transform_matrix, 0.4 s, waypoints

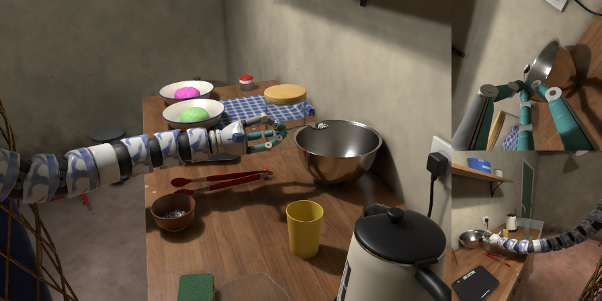R 587 535 157, 76 64 4, 0 6 -100, 0, tips 0 -13 145, 5 0 147, -5 0 147. Camera 1016 -288 594, -53 72 -46, 83 56 -8
matrix: 0.645 -0.001 0.764 0.587 -0.762 0.059 0.644 0.535 -0.045 -0.998 0.037 0.157; gripper: 0.000; thumb: 0.000 -0.013 0.145; index: 0.005 0.000 0.147; middle: -0.005 0.000 0.147

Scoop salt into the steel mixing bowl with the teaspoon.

matrix: 0.643 0.001 0.766 0.585 -0.765 0.059 0.642 0.535 -0.045 -0.998 0.039 0.159; gripper: 0.008; thumb: 0.000 -0.002 0.140; index: -0.015 -0.008 0.134; middle: 0.015 -0.008 0.134
